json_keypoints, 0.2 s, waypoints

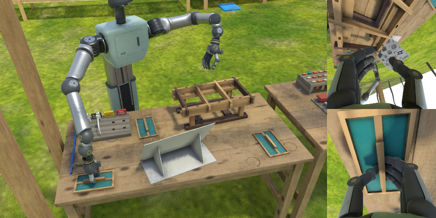R 550 -531 27, -1 0 -100, -89 45 0, 8, tips 0 -12 144, 23 14 146, 0 14 146, -23 14 146. L 454 405 381, 30 -49 -82, 95 8 29, 34, tips 0 27 145, 23 -25 146, 0 -25 147, -23 -25 147. Base. Camera 1673 -736 1251, -69 43 -59, 56 83 -6
{"right": {"points": [551.1, -530.5, 146.9, 562.9, -537.4, 26.8, 538.1, -524.7, 26.9], "thumb": [0.0, -11.9, 144.0], "index": [23.0, 13.7, 146.0], "middle": [0.0, 13.7, 145.6], "ring": [-23.0, 13.6, 146.2]}, "left": {"points": [418.9, 464.0, 478.7, 480.0, 407.1, 388.5, 428.7, 402.7, 372.6], "thumb": [0.0, 26.8, 144.6], "index": [23.0, -24.6, 146.4], "middle": [0.0, -24.8, 146.7], "ring": [-23.0, -25.3, 146.7]}, "base": [0.0, 0.0, 0.000]}

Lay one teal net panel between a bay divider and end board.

{"right": {"points": [549.8, -528.7, 163.6, 558.6, -533.8, 43.6, 540.8, -524.6, 43.6], "thumb": [0.0, 15.0, 128.0], "index": [23.0, -1.9, 139.4], "middle": [0.0, -0.5, 139.4], "ring": [-23.0, -2.0, 139.5]}, "left": {"points": [418.9, 463.9, 478.7, 480.2, 407.0, 388.5, 428.6, 402.6, 372.6], "thumb": [0.0, 26.9, 144.5], "index": [23.0, -24.7, 146.3], "middle": [0.0, -24.8, 146.6], "ring": [-23.0, -25.4, 146.6]}}
